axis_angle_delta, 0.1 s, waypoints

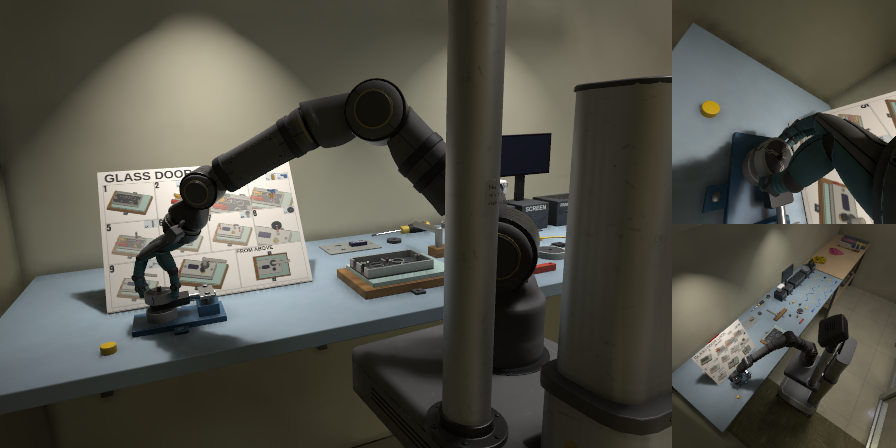R 423 446 63, -1 0 -100, 67 74 0, 49, tips 13 7 105, 20 69 106, 5 68 106. Base. Camera -410 466 339, 89 -40 -21, -42 -91 -4

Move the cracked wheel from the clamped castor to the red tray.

position: 0.0 0.0 0.0; rotation: -0.22 -0.95 -0.23 0.5; gripper: 3.2; thumb: 0.1 1.4 -0.1; index: 0.0 -0.8 -0.1; middle: 0.0 -0.8 -0.2
